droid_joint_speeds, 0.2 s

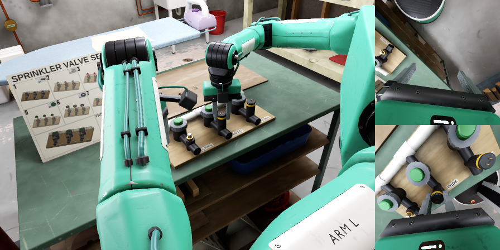R joints 75 32 -76 119 -99 101 151, 468 -84 93, 0 0 -100, -92 -40 0, 29. L joints 104 59 -87 115 103 -100 58, 500 287 240, 0 0 -100, 0 100 0, 110. Torso joints 515. Base. Camera 243 625 629, 35 -71 -61, -92 -39 -8

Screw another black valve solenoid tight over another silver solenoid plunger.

[-0.02, -0.03, 0.02, -0.02, 0.00, 0.06, 0.55, 0.65, 0.00, 0.00, 0.00, 0.00, 0.00, 0.00, 0.00, 0.00, 0.000, 0.000, 0.000, 0.00]
